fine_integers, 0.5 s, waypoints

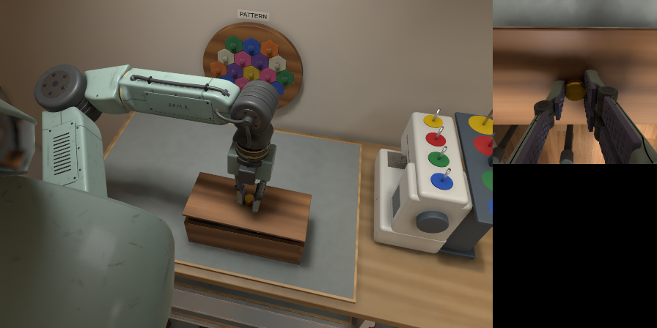R 518 -175 145, -5 3 -100, 0 -100 -3, 22. Base. Camera 70 -277 788, 64 15 -76, 23 -97 0
51775,-17484,14476,-31097,-81,706,2203,0,0,0

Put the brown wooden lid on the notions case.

51800,-17495,13434,-31082,-94,699,1220,-8,-7,0
